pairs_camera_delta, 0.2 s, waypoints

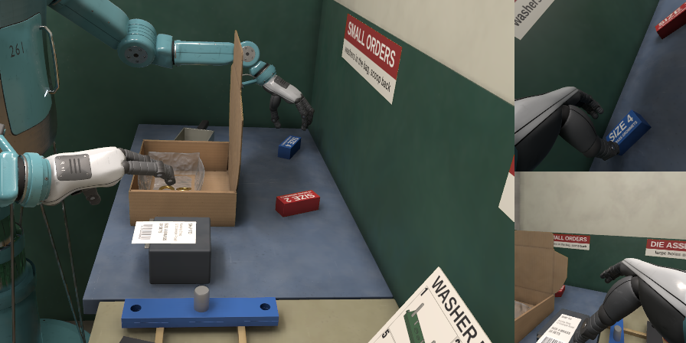R -184 21 749, 27 32 91, 93 -32 -16, 96, tips 15 -12 123, 21 106 124, 4 106 125. L 92 -128 1414, 15 84 52, -92 -7 38, 60, tips 15 -9 124, 21 -84 125, 4 -84 125. Base. Camera 561, 7 -90 -42

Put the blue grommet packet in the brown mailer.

L: position x=+1 y=+4 z=+2 grip=-1 thumb thumb_x=+0 thumb_y=-1 thumb_z=+0 index index_x=+0 index_y=+1 index_z=+0 middle middle_x=+0 middle_y=+0 middle_z=+0 | base forward=+0 left=+0 turn_left=+0.0
